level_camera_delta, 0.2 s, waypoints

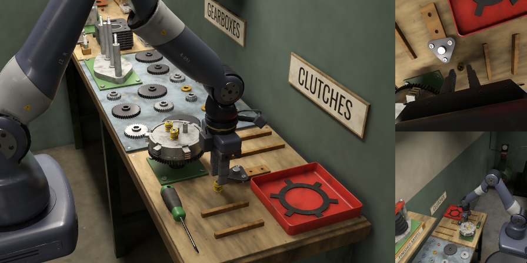R 49 669 946, -1 100 0, 38 0 -93, 28. Base. Camera 715, 0 51 86, 100 0 0

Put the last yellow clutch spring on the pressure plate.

R499515501
